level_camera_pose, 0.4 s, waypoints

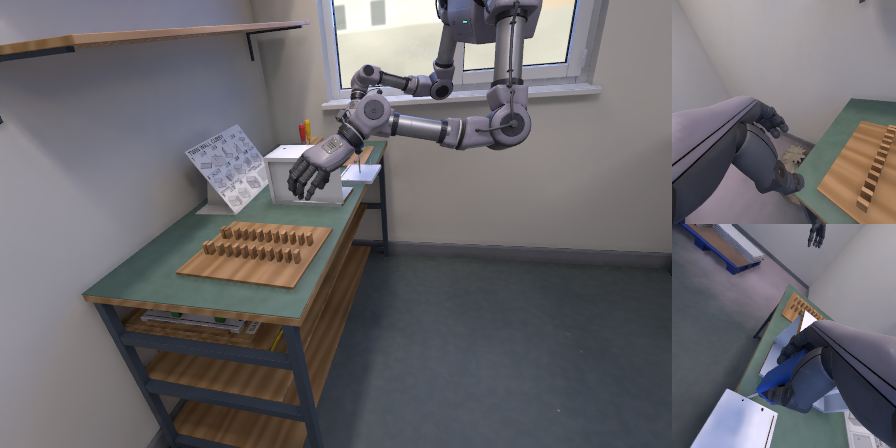R 52 403 1509, -2 100 1, -36 1 -93, 35, tips 15 20 124, 22 69 125, 5 70 125, -13 67 122, -32 64 110. L -102 323 809, -42 90 14, 72 24 65, 65, tips 15 -6 124, 24 -87 125, 5 -87 125, -14 -86 122, -36 -87 109. Base. Camera 1417, -5 47 88, 99 11 0
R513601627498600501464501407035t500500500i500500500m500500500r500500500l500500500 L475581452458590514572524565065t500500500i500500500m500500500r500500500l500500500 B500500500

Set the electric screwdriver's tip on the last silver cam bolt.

R513600628498600501464501407020t503539485i498478493m500485494r499495499 Ll499500499
